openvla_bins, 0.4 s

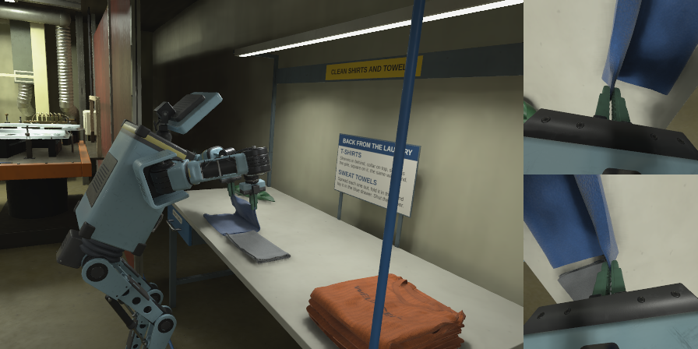R -36 150 1669, 6 96 26, 89 -17 42, 4. L -158 101 1885, 7 96 26, -89 19 -42, 6. Base. Camera 1404, 6 -98 -20

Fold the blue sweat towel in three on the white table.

128 129 129 128 128 128 0 128 129 128 128 128 128 17 128 128 128
